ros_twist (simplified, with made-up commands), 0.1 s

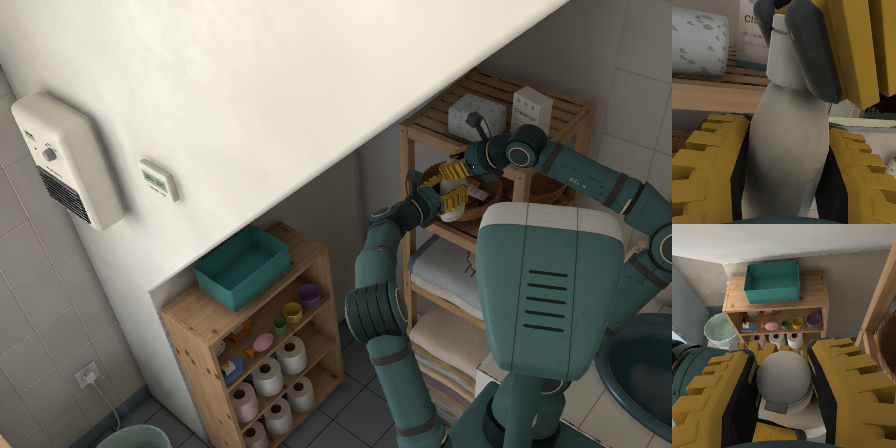R 401 -330 1477, 83 9 -54, 11 -99 1, 29. L 399 -333 1412, -22 -98 2, -98 22 2, 36. Camera -288 710 2418, 54 -52 -66, -74 -66 -9

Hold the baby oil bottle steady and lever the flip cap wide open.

right_twist: {linear: {x: 0.000, y: 0.000, z: 0.000}, angular: {x: 0.00, y: 0.00, z: 0.00}}
right_gripper: {position: 0.050}
left_twist: {linear: {x: 0.000, y: 0.000, z: 0.000}, angular: {x: 0.00, y: 0.00, z: 0.00}}
left_gripper: {position: 0.026}
